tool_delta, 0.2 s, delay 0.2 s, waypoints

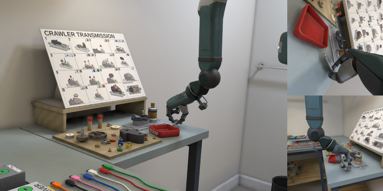R 144 312 1289, 10 88 47, -96 -3 26, 5, tips 16 32 124, 16 60 125, 7 45 63. Base. Camera 336, 1 17 99, 100 -5 0

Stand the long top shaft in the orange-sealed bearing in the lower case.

R502506503492483487495t502517494i503483494m500499500 B500500500
